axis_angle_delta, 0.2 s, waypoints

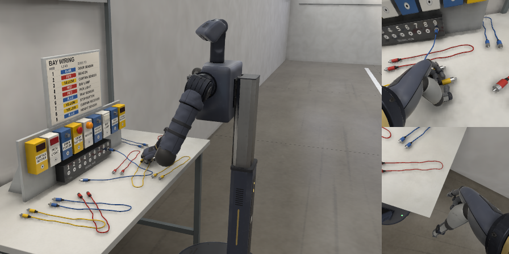R 314 -490 208, -50 21 -84, 84 -11 -53, 72, tips 15 -12 123, 15 106 124, 6 43 74, -10 40 67, -22 39 60. L 406 -1 1, 13 -45 -88, -96 -28 0, 11, tips 18 -28 106, 18 -65 108, 7 -44 74, -10 -41 66, -21 -39 59. Base. Camera -435 1806 803, 31 -91 -29, -95 -33 2

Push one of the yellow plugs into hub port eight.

right position: 0.0 0.1 0.1; rotation: 0.12 -0.05 -0.99 0.3; gripper: 7.1; thumb: 0.0 0.0 0.0; index: 0.1 0.0 0.0; middle: 0.0 0.0 0.0; ring: 0.0 0.0 0.0; little: 0.0 0.0 0.1
left position: 0.0 0.0 -0.6; rotation: 0.04 0.00 1.00 0.2; gripper: 1.1; thumb: 0.0 0.0 0.0; index: 0.0 0.1 0.0; middle: 0.0 0.0 0.0; ring: 0.0 0.0 0.0; little: 0.1 0.0 -0.1
base: 0.0 0.0 0.0
